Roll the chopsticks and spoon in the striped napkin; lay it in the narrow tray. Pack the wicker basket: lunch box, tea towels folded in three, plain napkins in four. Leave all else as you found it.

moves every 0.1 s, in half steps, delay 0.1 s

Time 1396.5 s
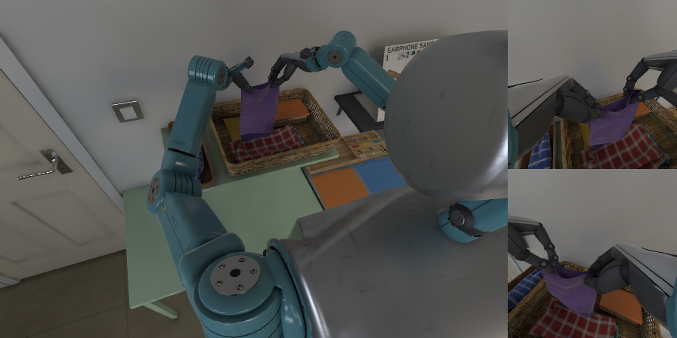C555 R523624418449584482467500594000t516545622i520558625m504556624e615612369 L502624411558579520533500406000t519462626i522448626m507454625e465620315

R509512478 L509512478
R509512478 L509512476
R507510478 L507510476
R507510478 L505510478
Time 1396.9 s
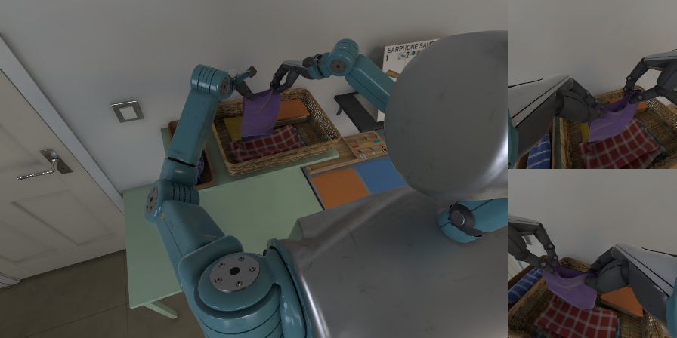C555 R525626413449584482467500594000t516545622i520558625m504556624e619614368 L504626406558579520533500406000t519462626i522448626m507454625e464624311

R507510476 L507510478
R507510478 L507512478
R508512480 L508512480
R508514480 L508512480e492508484
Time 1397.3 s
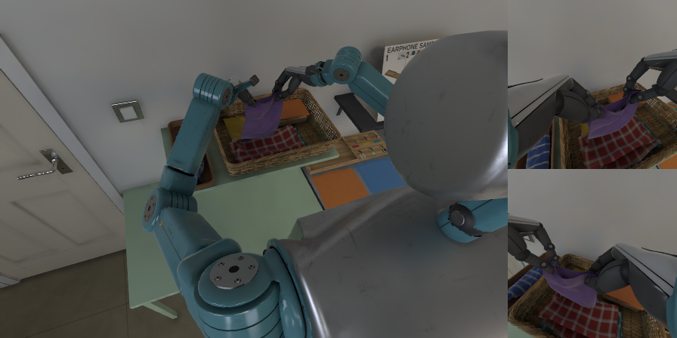C555 R526628408449584482467500594000t516545622i520558625m504556624e622617367 L505628401558579520533500406000t519462626i522448626m507454625e463627308

R508516482 L508514482
R506516484 L506516484
R506516484 L504518484
R504518486 L504518488
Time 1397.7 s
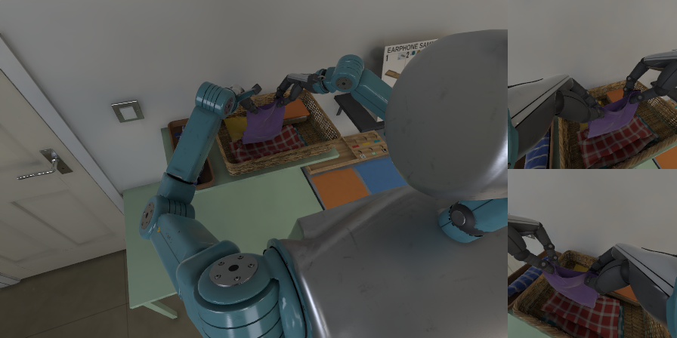C555 R528631404449584482467500594000t516545622i520558625m504556624e625619365 L507632397558579520533500406000t519462626i522448626m507454625e462630305

R504520490 L504520490
R504522492 L504520490
R504522492 L504522490
R502522492 L502524492
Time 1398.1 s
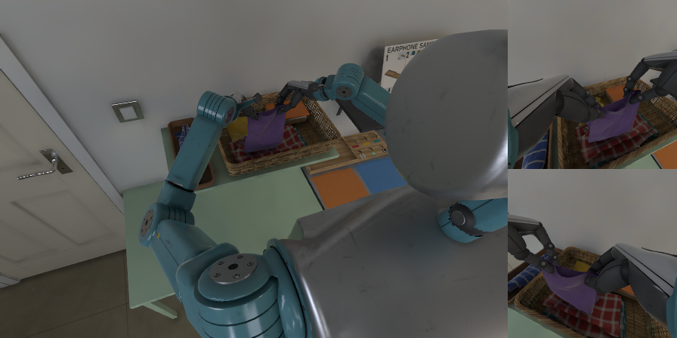C555 R529636402449584482467500594000t516545622i520558625m504556624e626622363 L508636394558579520533500406000t519462626i522448626m507454625e461632302

R502522494 L502522494
L502514498
R500504500
L500500500
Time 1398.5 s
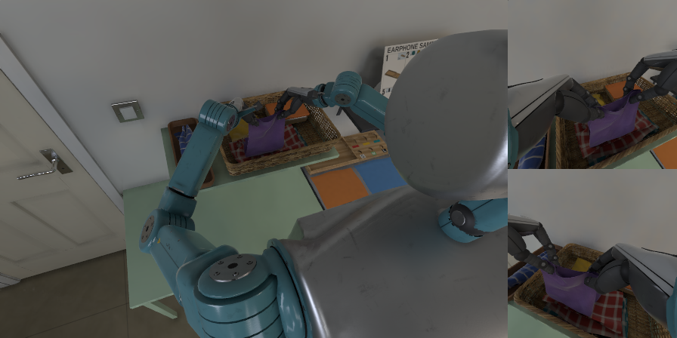C555 R529640400449584482467500594000t516545622i520558625m504556624e627624362 L508640393558579520533500406000t519462626i522448626m507454625e462634299

hold
hold
hold
hold
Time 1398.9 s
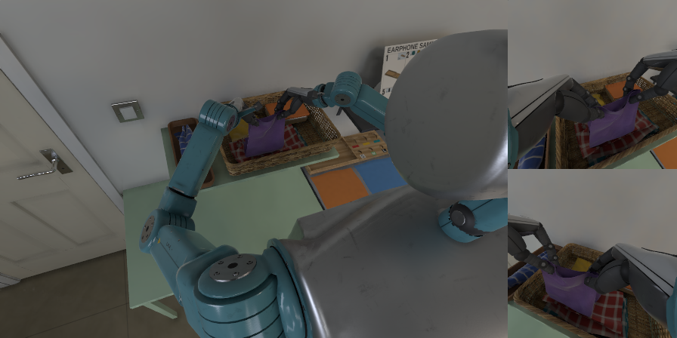C555 R529640400449584482467500594000t516545622i520558625m504556624e627624362 L508640393558579520533500406000t519462626i522448626m507454625e462634299

hold
hold
hold
hold
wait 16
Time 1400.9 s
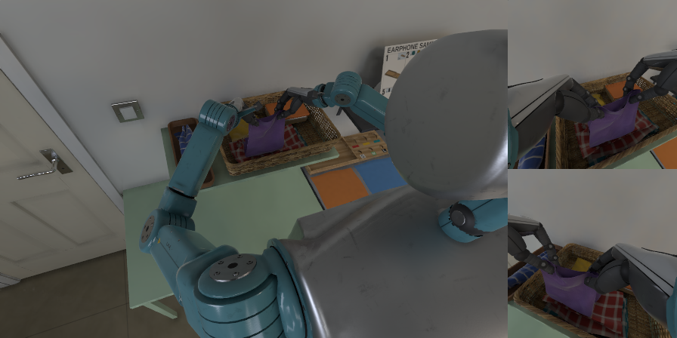C555 R529640400449584482467500594000t516545622i520558625m504556624e627624362 L508640393558579520533500406000t519462626i522448626m507454625e462634299

hold
hold
hold
hold
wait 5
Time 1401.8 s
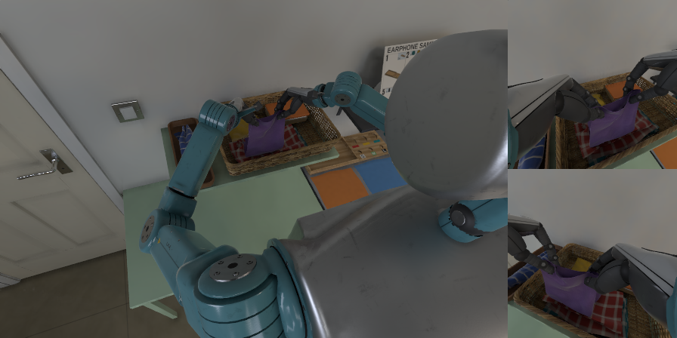C555 R529640400449584482467500594000t516545622i520558625m504556624e627624362 L508640393558579520533500406000t519462626i522448626m507454625e462634299

hold
hold
hold
hold
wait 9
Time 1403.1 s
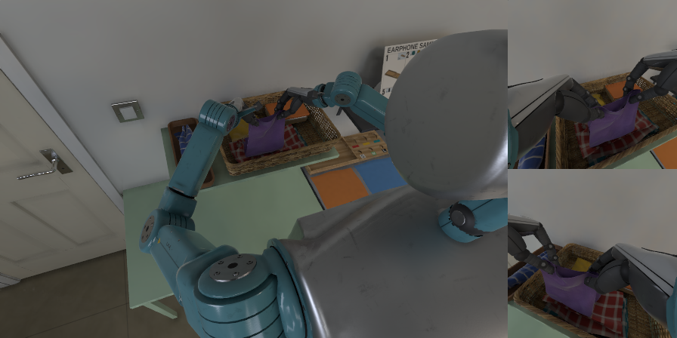C555 R529640400449584482467500594000t516545622i520558625m504556624e627624362 L508640393558579520533500406000t519462626i522448626m507454625e462634299

hold
hold
hold
hold
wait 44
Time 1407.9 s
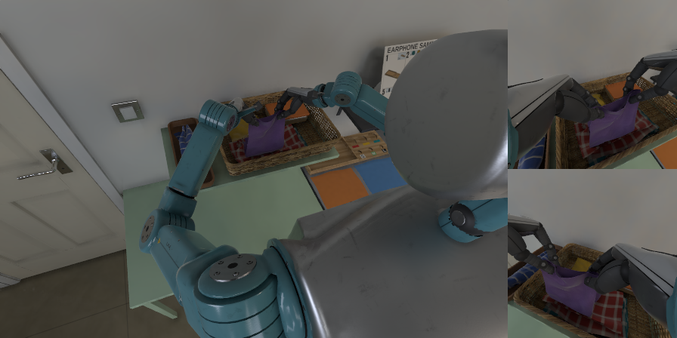C555 R529640400449584482467500594000t516545622i520558625m504556624e627624362 L508640393558579520533500406000t519462626i522448626m507454625e462634299

hold
hold
hold
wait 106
R498488506 L496488506
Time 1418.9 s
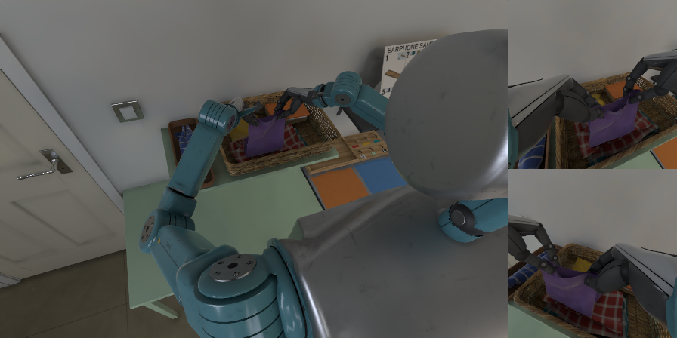C555 R529640400449584482467500594000t516545622i520558625m504556624e627624362 L508640393558579520533500406000t519462626i522448626m507454625e462634299

R496476512 L494476512
R494470516 L492470516
R492470518 L492470518
R492468520 L492470520
